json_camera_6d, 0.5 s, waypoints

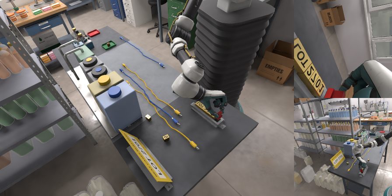R 309 64 715, 49 85 21, 79 -53 31, 10, tips 15 29 124, 16 63 125, 6 45 62, -10 42 56, -22 41 51. Base. Camera 685, -14 -66 -74
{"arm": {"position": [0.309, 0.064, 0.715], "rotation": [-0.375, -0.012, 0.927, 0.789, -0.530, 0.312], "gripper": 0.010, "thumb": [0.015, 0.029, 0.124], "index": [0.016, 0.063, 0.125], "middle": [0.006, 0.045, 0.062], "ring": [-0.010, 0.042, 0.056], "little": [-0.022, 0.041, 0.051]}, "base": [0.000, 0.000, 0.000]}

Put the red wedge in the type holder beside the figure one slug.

{"arm": {"position": [0.312, 0.069, 0.725], "rotation": [-0.365, -0.006, 0.931, 0.801, -0.512, 0.311], "gripper": 0.000, "thumb": [0.016, 0.041, 0.121], "index": [0.016, 0.053, 0.122], "middle": [0.006, 0.045, 0.062], "ring": [-0.010, 0.042, 0.056], "little": [-0.021, 0.041, 0.051]}, "base": [0.000, 0.000, 0.000]}
